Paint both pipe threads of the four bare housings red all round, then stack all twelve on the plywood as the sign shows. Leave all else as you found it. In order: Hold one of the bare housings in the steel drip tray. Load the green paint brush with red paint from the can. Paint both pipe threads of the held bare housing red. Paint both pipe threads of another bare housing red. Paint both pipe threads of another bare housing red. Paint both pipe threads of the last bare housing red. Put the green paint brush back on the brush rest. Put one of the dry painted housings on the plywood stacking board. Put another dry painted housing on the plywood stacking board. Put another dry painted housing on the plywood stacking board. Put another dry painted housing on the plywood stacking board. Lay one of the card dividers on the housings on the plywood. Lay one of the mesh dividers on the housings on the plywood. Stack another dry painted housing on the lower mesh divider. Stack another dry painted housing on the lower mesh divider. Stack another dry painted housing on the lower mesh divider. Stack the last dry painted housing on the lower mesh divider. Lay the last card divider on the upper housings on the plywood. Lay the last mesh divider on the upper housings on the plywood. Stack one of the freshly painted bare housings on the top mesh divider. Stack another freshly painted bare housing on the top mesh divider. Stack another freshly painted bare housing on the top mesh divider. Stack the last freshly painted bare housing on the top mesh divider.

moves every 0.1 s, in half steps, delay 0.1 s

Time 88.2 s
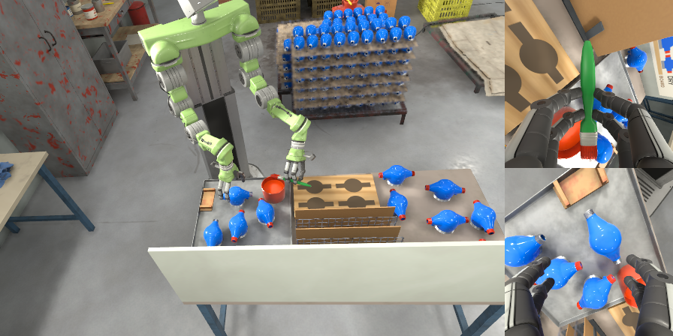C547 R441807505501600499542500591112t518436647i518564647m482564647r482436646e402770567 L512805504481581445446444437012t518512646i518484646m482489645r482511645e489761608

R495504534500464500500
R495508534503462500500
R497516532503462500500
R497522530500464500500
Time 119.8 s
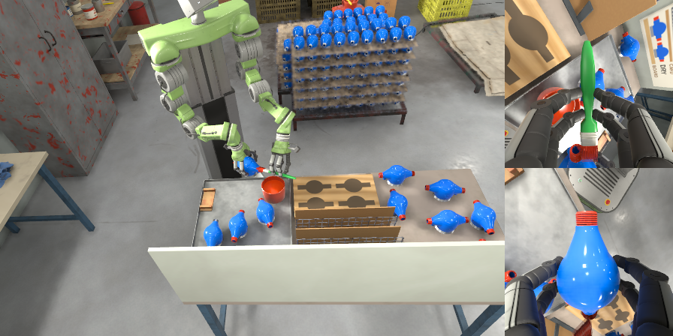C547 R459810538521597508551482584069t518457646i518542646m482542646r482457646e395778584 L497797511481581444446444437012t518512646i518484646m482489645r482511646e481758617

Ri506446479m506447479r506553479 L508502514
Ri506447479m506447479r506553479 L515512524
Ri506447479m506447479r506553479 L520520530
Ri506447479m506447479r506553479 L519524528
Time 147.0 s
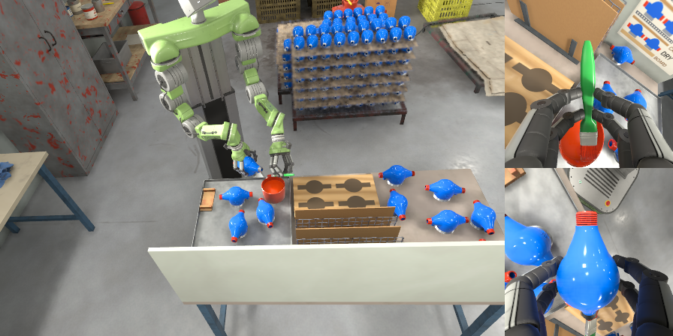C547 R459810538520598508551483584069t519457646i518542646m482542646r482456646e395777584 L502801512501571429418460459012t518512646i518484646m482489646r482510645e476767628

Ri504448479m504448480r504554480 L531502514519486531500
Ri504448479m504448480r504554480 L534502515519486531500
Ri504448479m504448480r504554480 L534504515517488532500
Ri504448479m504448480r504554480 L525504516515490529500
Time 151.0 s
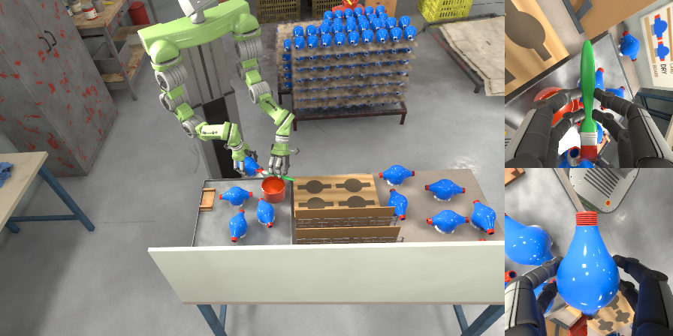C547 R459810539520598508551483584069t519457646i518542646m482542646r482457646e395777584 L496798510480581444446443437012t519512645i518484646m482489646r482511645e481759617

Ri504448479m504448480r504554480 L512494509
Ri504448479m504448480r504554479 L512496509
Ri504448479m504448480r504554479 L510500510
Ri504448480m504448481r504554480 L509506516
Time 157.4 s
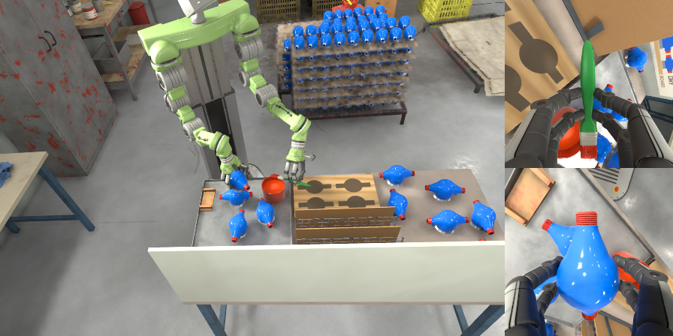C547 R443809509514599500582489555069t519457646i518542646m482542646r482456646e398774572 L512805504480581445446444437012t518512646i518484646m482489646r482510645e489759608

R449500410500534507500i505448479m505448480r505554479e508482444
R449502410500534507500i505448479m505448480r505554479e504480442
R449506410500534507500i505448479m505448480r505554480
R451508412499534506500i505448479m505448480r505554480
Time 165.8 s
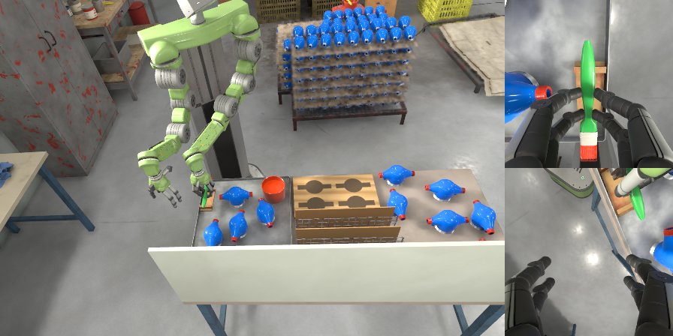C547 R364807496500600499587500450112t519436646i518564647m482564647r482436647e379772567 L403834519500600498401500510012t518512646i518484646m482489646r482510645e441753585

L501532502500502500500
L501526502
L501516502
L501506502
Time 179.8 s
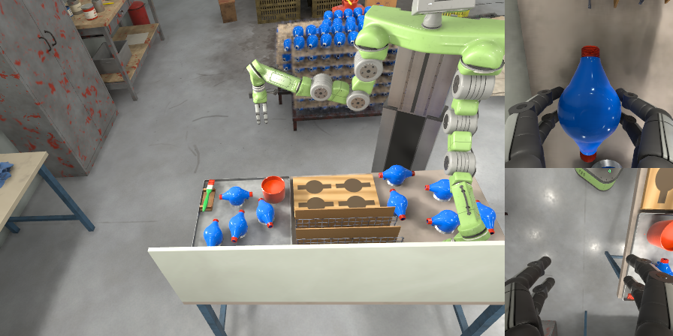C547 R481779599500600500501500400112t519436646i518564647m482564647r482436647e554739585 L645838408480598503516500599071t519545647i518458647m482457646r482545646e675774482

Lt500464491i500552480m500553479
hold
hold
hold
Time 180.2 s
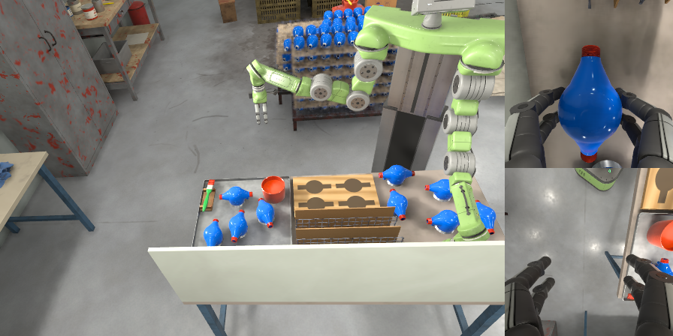C547 R481779599500600500501500400112t519436646i518564647m482564647r482436647e554739585 L645838408480598503516500599069t519544646i518459646m482458646r482544646e675774482

hold
L503480500
L503458500
L502424499
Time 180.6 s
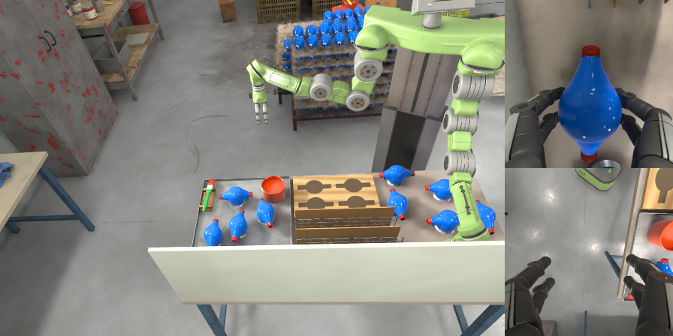C547 R481779598500600500501500400112t519436646i518564647m482564647r482436647e554739585 L645837409480598504516500599069t519544646i518459646m482458646r482544646e675773482

L501402502
L495382504
L488378507
L476382511503498500500e489452488
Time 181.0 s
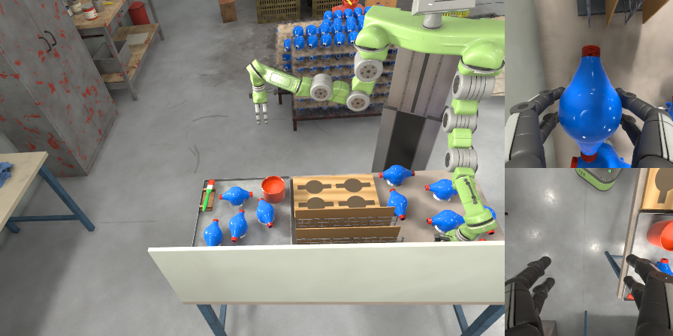C547 R481779599500600500501500400112t519436646i518564647m482564647r482436647e554739585 L644814409480598503516501599069t519544646i518459646m482458646r482544646e674765482

L465388517
L454394522501498502500
L443402531500496500500
L432410539
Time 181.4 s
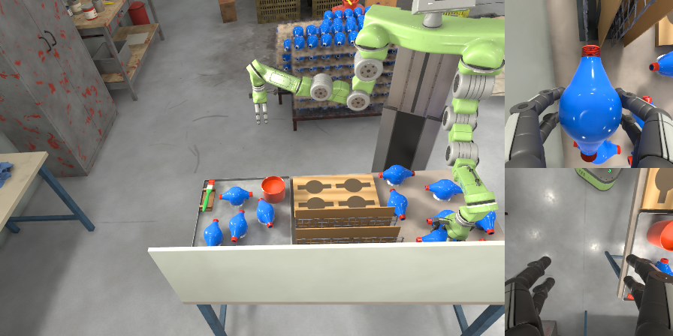C547 R481779598500600500501500400112t519436646i518564647m482564647r482436647e554739585 L636795413479598503514500599069t519544646i518459646m482458646r482544646e671755482

L425418544501496502500
L420430550
L417440556501496502500
L417450563
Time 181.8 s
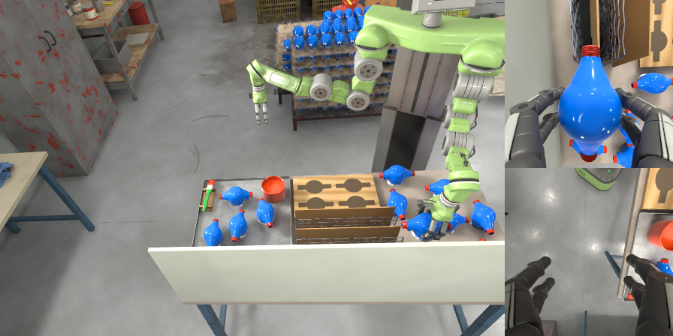C547 R481779599500600500501500400112t519436646i518564647m482564647r482436647e554739585 L620780422479598502512500599069t519544646i518459646m482458646r482544646e665746486

L419458569501498502500e471478525
L420468576501498502500e469492526
L423478581501498502500
L430490586501498502500
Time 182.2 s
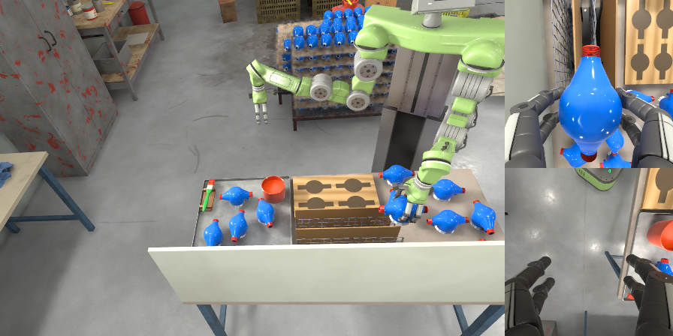C547 R481779599500600500501500400112t519436646i518564647m482564647r482436647e554739585 L602773437479598502510500600069t519544646i518459646m482458646r482544646e659743492

L438498590501498502500
L447510596500498500500
L455520599
L466534601
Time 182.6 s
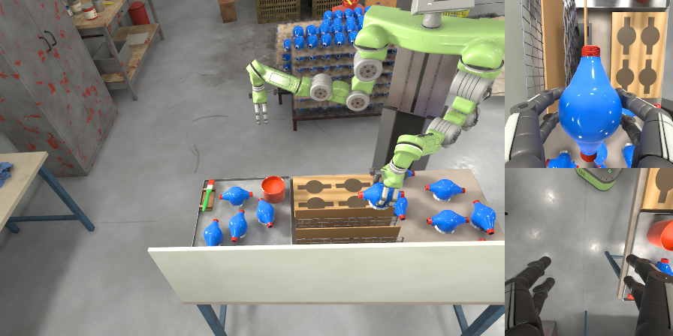C547 R481779599500600500501500400112t519436646i518564647m482564647r482436647e554739585 L589775456480598501508500600069t519544646i518459646m482458646r482544646e657746501

L478542600501498502500
L488554597
L495562592
L501572584
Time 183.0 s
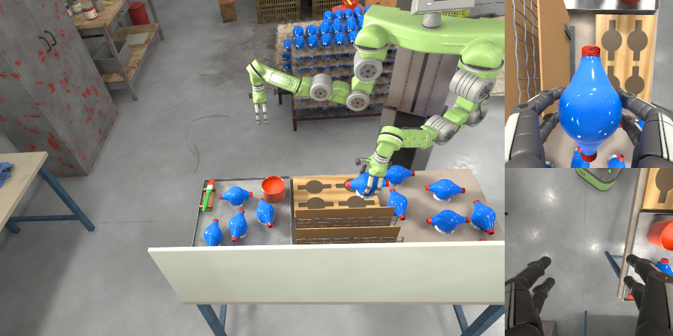C547 R481779599500600500501500400112t519436646i518564647m482564647r482436647e554739585 L584785476479598501507501600069t519544646i518459646m482458646r482544646e662753511

L507578575
L510588566503500500500
L511594554
L510596540t499465491i501551480m501553479r501445479
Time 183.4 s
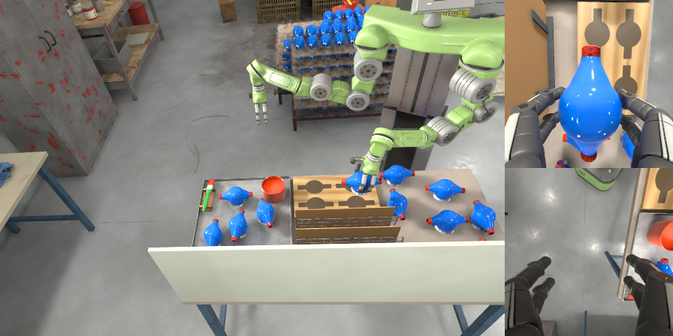C547 R481779599500600500501500400112t519436646i518564647m482564647r482436647e554739585 L585806493479598502507500600069t519544646i518459646m482458646r482544646e669762517

L509590526i501551480m501553479r501445479
L507572512i501551480m501553479r501445479
L505548506i501551480m501553479r501445479
L501520502i501551480m501553479r501445479
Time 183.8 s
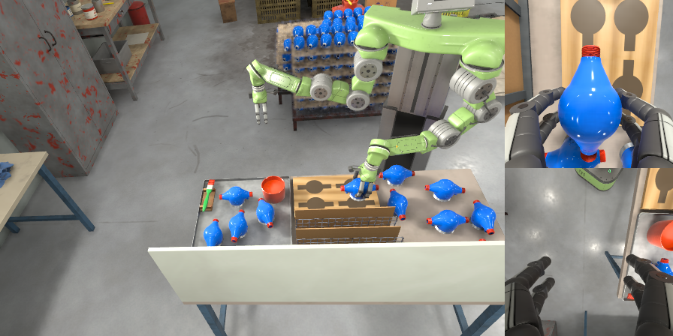C547 R481779599500600500501500400112t519436646i518564647m482564647r482436647e554739585 L586822496479598502507499600069t519544646i518459646m482458646r482544646e672768518

L503504500i501551480m501553479r501445479
Li501551480m501553479r501445479
Li501551480m501553479r501445479e497542500
Li501551480m501553479r501445479
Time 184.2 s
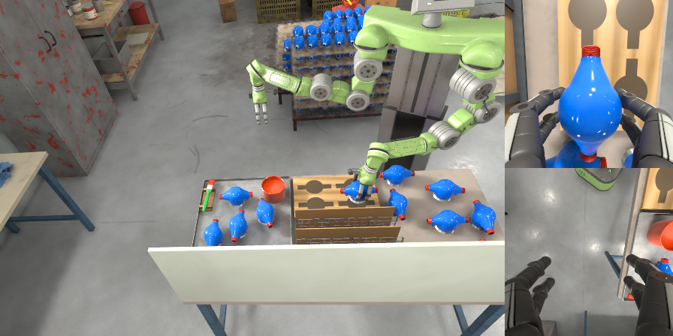C547 R481779599500600500501500400112t519436646i518564647m482564647r482436647e554739585 L586824496479598502507499600069t519544646i518459646m482458646r482544646e672769518

Li501551480m501553479r501445479
L503496500i502551480m501553479r501445479
L503506500i502551480m502553479r502445479
L502520499498500501500i502551480m502553479r502445479
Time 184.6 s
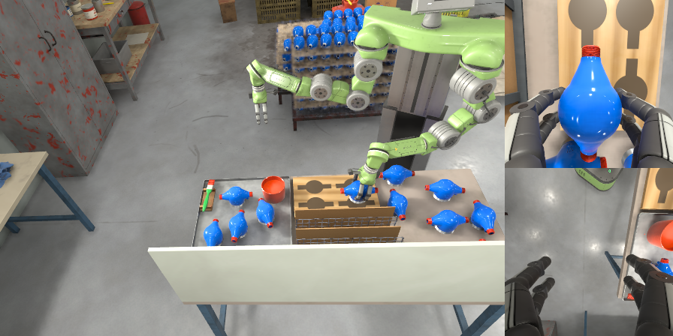C547 R481779599500600500501500400112t519436646i518564647m482564647r482436647e554739585 L586824496479598502507499600069t519544646i518459646m482458646r482544646e672769518

L502532499i502551480m502553479r502445479
L503536500i502551480m502553479r502445479
L503528500i502551480m502553479r502445479
L503518500i502551480m502553479r502445479
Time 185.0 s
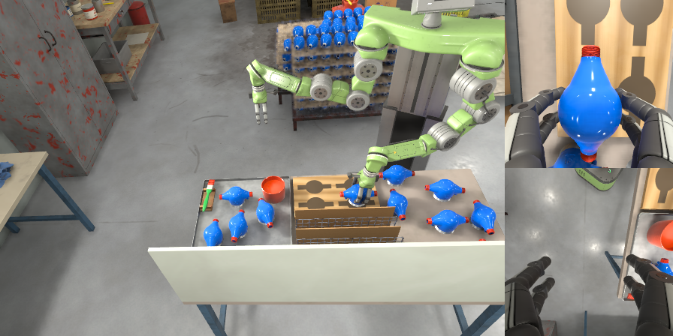C547 R481779599500600500501500400112t519436646i518564647m482564647r482436647e554739585 L586831496479598502507500600069t519544646i518459646m482458646r482544646e673771518

L503508500i502551480m502553479r502445479
Li502551480m502553479r502445479
Li502551480m502553479r502445479
Li502551480m502553479r502445479
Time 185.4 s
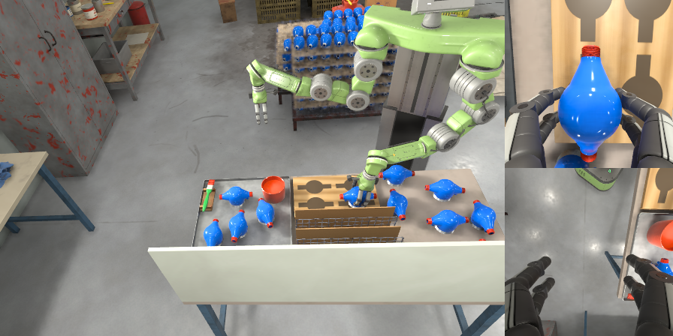C547 R481779599500600500501500400112t519436646i518564647m482564647r482436647e554739585 L585834496479598501507500600069t519544646i518459646m482458646r482544646e673772518

L501498502t499473495i501541488m501542488r501456488
L503496500t500491500i501515499m501515499r501484499
L503492500t500501500i500499500m500499500r500501500
L506486501t500501500i500499500m500499500r500501500
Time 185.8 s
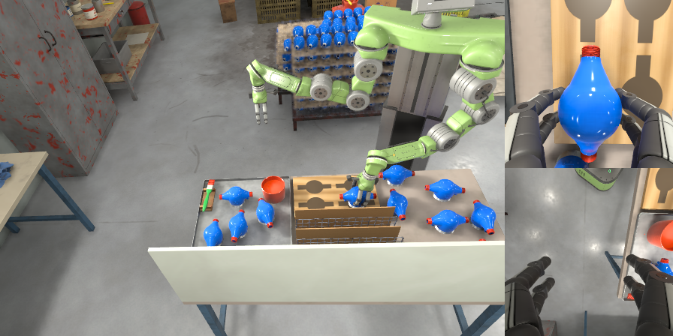C547 R481779599500600500501500400112t519436646i518564647m482564647r482436647e554739585 L585834496479598501507500600071t519545647i518458647m482457647r482546647e673772518

L506480501t500501500i500499500m500499500r500501500
L513474500t500502500i500499500m500499500r500501500
L522470499499498498500t500505500i500494500m500494500r500505500
L534462495500490497500t500510500i500487500m500489500r500510500
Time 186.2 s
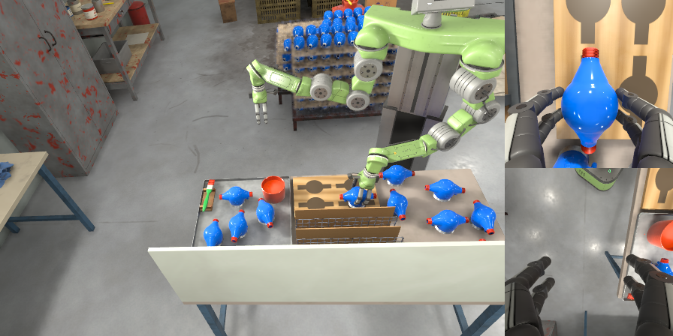C547 R481779599500600500501500400112t519436646i518564647m482564647r482436647e554739585 L587828496479598501506500600077t519548646i518455647m482455647r482548646e674770519

L548456487499482496500t499514500i500484500m500484500r500515500
L565454470501472494500t499513500i500485500m500485500r500514500
L577454452501466494500r500508500
L575460433501464494500e524490509
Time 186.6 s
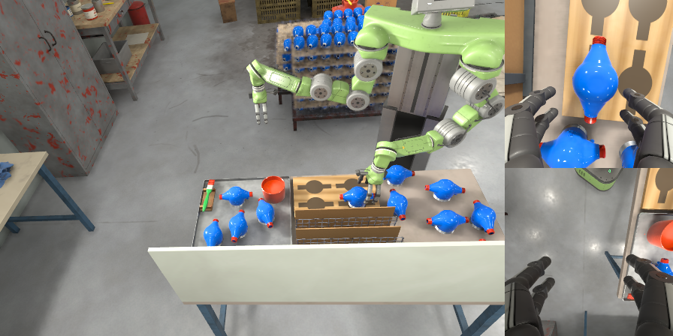C547 R481779599500600500501500400112t519436646i518564647m482564647r482436647e554739585 L599819490482598498488500599110t518563647i518437647m482437647r482563647e682766521

L570468420500464493500e507500502
L562476410501466492500e492498493
L556480405502468493500e482492486
L551482401501470494500e477492477
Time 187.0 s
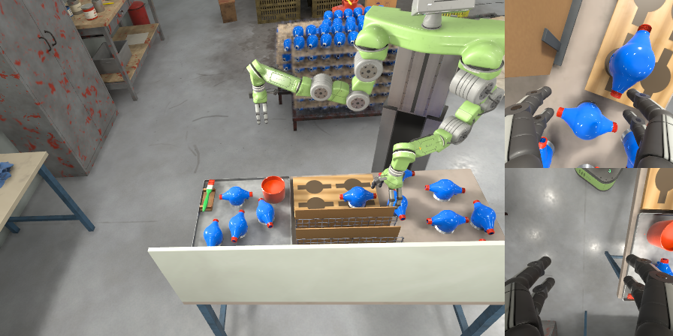C547 R481779599500600500501500400112t519436646i518564647m482564647r482436647e554739585 L612813472486599495464500593112t518564646i518436647m482436647r482564647e682765520

L549484400501470494500e474498469
L551486398501470494500
L552488400501472494500
L553490402499472496500
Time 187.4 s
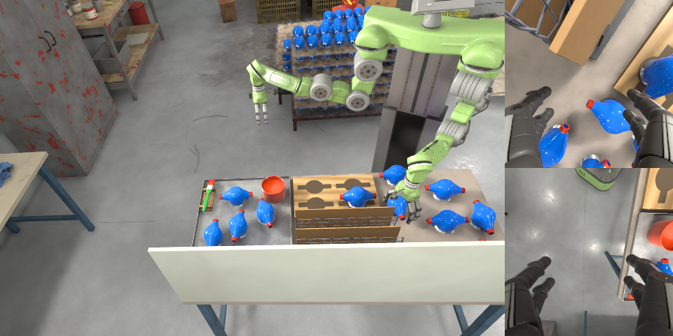C547 R481779599500600500501500400112t519436646i518564647m482564647r482436647e554739585 L622810451491599495446500584112t518564646i518436647m482436647r482564647e676764513

L557492404500472497500
L561492406502472496500
L568494408502472496500
L576496415502472496500
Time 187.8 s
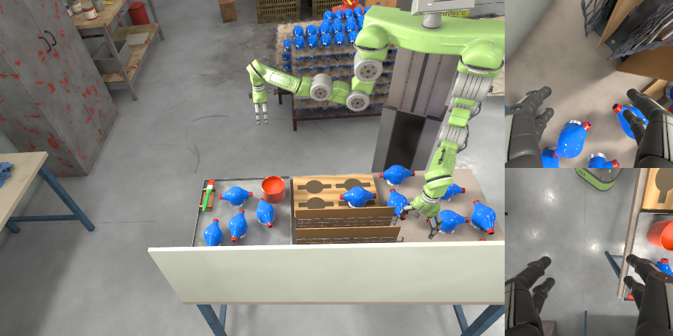C547 R481779599500600500501500400112t519436646i518564647m482564647r482436647e554739585 L633809434494600495432499573112t518564646i518436647m482436647r482564647e673761502

L584496422500472497500
L588498431500472497500
L595500440502472496500
L602502453502472496500
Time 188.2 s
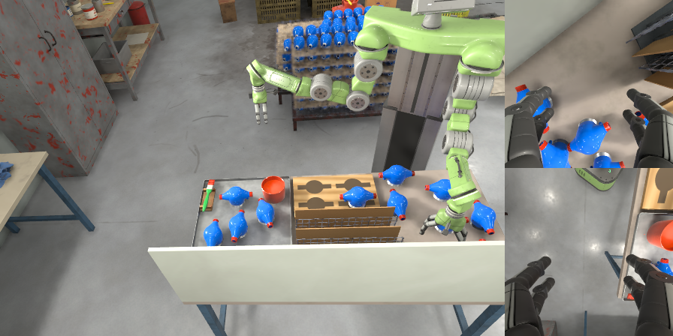C547 R481779599500600500501500400112t519436646i518564647m482564647r482436647e554739585 L650808418496600496418499558112t518564646i518436647m482436647r482564647e675758492

L608504463502472496500
L610506477502474496500
L609506485503476498500
L606510495502478499500
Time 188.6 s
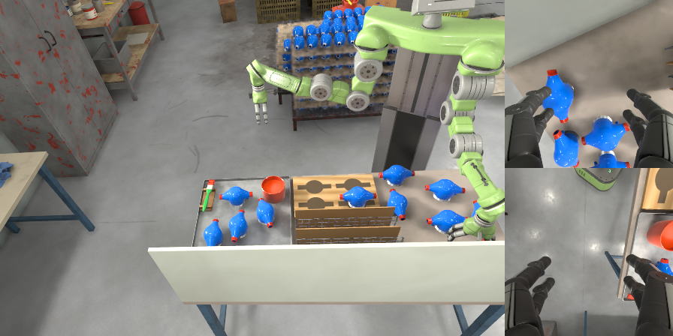C547 R481779599500600500501500400112t519436646i518564647m482564647r482436647e553739585 L675810411499600498408500539112t518564646i518436647m482436647r482564647e681757488

L596516500502480499500
L572522506500486497500
L546526505500492497500
L524532505502496499500
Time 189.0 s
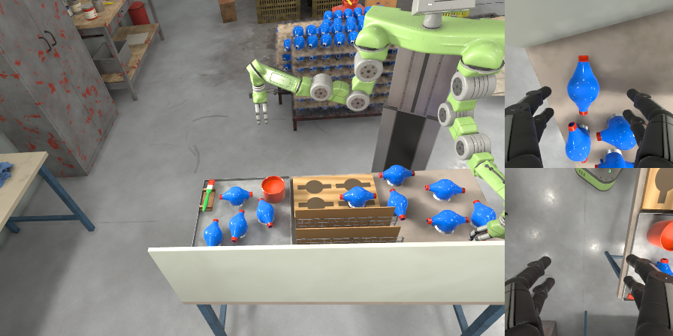C547 R481779599500600500501500400112t519436646i518564647m482564647r482436647e553739585 L690814412500600499404500529112t518564646i518436647m482436647r482564647e686759488

L508534501
L501522502
L500508500
hold
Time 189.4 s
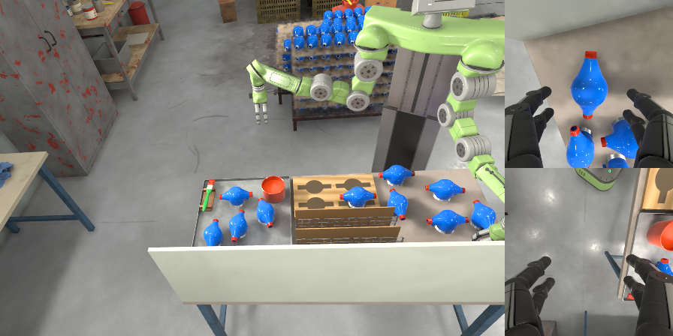C547 R481779599500600500501500400112t519436646i518564647m482564647r482436647e553739585 L691819412500600500404500528112t518564646i518436647m482436647r482564647e686761488

Le498520501
Le498522501
hold
hold
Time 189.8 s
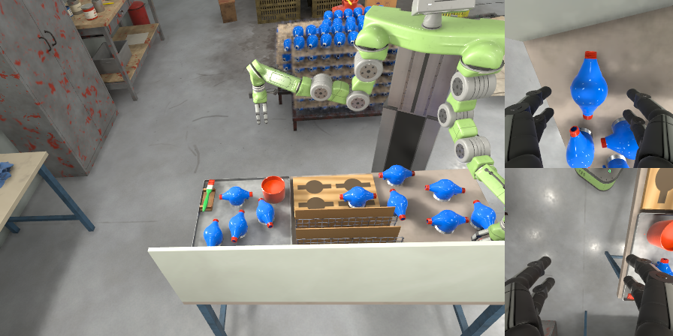C547 R481779599500600500501500400112t519436646i518564647m482564647r482436647e553739585 L691819412500600500404500528112t518564646i518436647m482436647r482564647e686763488

L502512503t500496500i500502500m500502500r500497500
L502526503500502500500t500490500i500507500m500508500r500492500
L504546505t500488500i500511500m500511500r500488500
L502558503500504500500t500491500i500511500m500511500r500488500
